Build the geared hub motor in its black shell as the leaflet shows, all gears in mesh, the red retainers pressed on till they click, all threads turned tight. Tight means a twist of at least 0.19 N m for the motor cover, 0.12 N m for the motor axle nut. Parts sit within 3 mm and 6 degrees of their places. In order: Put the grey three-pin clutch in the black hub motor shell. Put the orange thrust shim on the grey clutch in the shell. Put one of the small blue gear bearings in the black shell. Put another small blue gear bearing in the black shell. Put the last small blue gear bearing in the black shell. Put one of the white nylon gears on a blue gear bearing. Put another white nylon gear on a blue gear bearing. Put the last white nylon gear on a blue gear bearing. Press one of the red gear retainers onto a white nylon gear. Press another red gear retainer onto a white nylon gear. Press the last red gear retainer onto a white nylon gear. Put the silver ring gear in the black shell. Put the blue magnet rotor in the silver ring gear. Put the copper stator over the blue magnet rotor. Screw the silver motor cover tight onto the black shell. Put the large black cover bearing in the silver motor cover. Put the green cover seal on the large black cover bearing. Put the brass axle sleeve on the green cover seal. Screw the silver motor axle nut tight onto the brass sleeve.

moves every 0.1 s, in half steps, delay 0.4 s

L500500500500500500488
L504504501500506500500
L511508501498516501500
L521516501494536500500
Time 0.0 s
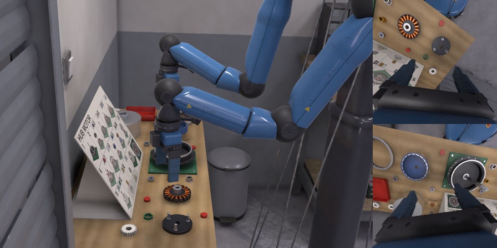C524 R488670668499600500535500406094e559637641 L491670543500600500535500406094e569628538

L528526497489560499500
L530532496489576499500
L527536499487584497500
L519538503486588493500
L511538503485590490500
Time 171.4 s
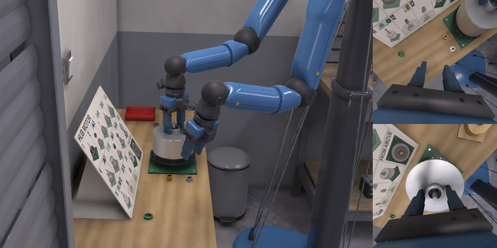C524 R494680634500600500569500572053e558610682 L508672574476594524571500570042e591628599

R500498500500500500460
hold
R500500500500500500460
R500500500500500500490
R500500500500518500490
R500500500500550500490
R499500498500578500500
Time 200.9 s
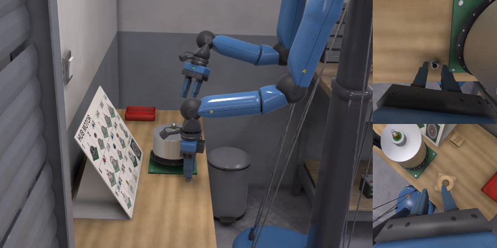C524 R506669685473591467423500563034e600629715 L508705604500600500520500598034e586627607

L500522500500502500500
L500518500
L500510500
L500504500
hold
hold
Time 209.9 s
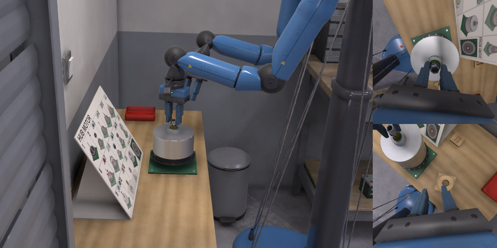C524 R506669685473591467423500563034e600629715 L494672634500600500406500534028e571623615

L500500500500390500500
L500500500502390499500
L500500500502390499500
L500500500500388500500
L501500502500390500500
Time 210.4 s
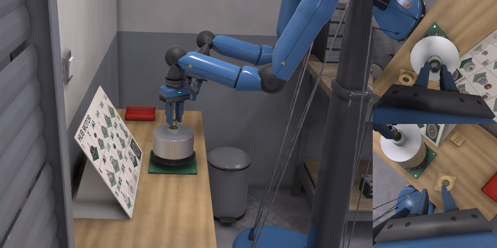C524 R506669685473591467423500563034e600629715 L494672634500600500418500443028e572623615

L501498502500390500500
L500498500500388500500
L500500500500390500500
L500500500500390500500
L498500501500390500500
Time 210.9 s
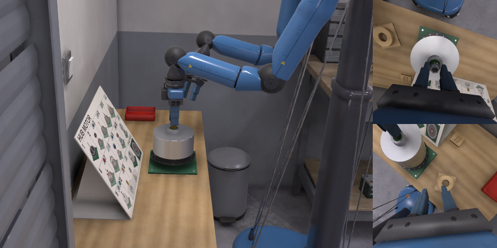C524 R506669685473591467423500563034e600629715 L494672635500600500521500402028e571623615

L498500501500390500500
L500500500500394500500
L502500499500410500500
L502500499500432500500
L500500500500464500500
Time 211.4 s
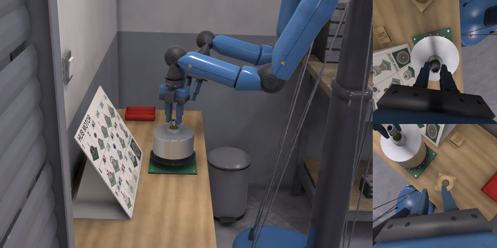C524 R506669685473591467423500563034e600629715 L494672635500600500596500471028e571623616

L500500500500490500500
L500500500
hold
L500500500500500500472
hold
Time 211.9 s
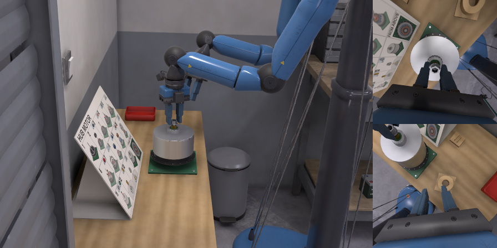C524 R506669685473591467423500563034e600629715 L494672635500600500591500542028e571623616

hold
hold
hold
hold
L500500500501506502500
L500500500501534502500
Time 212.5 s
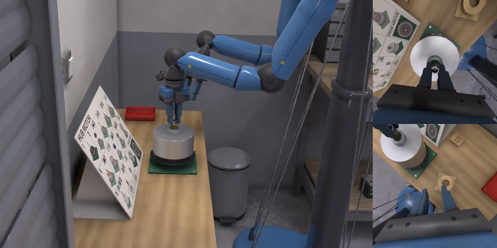C524 R506669685473591467423500563034e600629715 L494673635500600500590500543018e571623616

L500500500500564500500
L500500500500588500500
L500500500500604500500
L500500500500610500500
L500500500500610500500
L500500500500610500500
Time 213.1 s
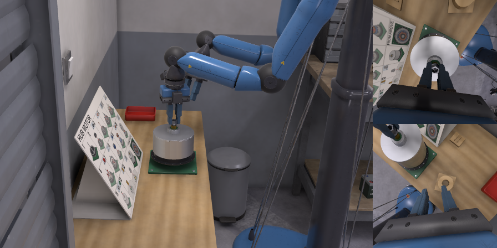C524 R506669685473591467423500563034e600629715 L494673635500600500598500518018e571623615

L500500500500610500500
L499500498500610500500
L499500498500610500500
L499500498500610500500
L499500498500610500500
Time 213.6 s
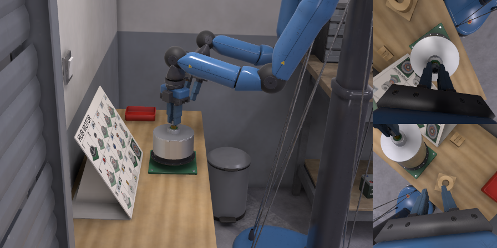C524 R506669685473591467423500563034e600629715 L494673635500600500574500432018e571623615

L499500498500610500500
L500500500500610500500
L500500500500610500500
L499500498500610500500
L499500498500610500500
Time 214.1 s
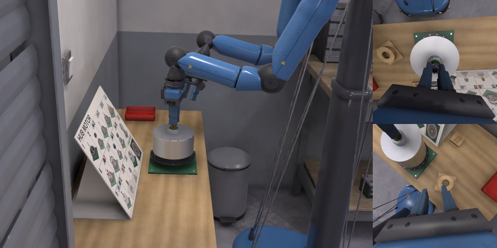C524 R506669685473591467423500563034e600629715 L494673635500600500466500406018e571623615

L499500498500610500500
L500500500500610500500
L500500500500610500500
L500500500500610500500
L500500500500608500500
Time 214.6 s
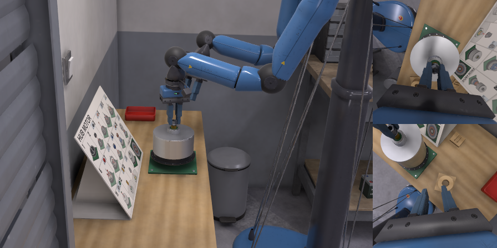C524 R506669685473591467423500563034e600629715 L494673634500600500404500473018e571623615

L500500500500610500500
L500500500500608500500
L500500500500592500500
L500500500500572500500
L500500500500540500500
